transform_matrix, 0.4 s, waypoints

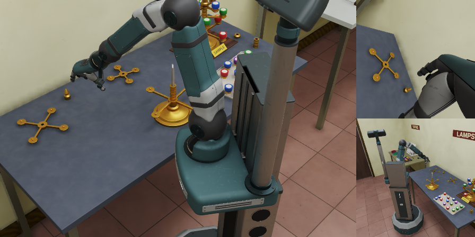R 414 -371 262, -5 -28 -96, 88 -47 9, 72, tips 15 -12 123, 16 106 124, 6 44 74. Base. Camera 313 970 1240, -13 -74 -66, -99 17 0
matrix: 0.480 0.876 -0.051 0.414 0.834 -0.474 -0.282 -0.371 -0.272 0.093 -0.958 0.262; gripper: 0.072; thumb: 0.015 -0.012 0.123; index: 0.016 0.106 0.124; middle: 0.006 0.044 0.074
base: 0.000 0.000 0.000

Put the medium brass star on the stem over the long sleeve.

matrix: 0.542 0.840 -0.021 0.435 0.816 -0.532 -0.227 -0.381 -0.202 0.106 -0.974 0.243; gripper: 0.051; thumb: 0.015 0.001 0.124; index: 0.015 0.088 0.126
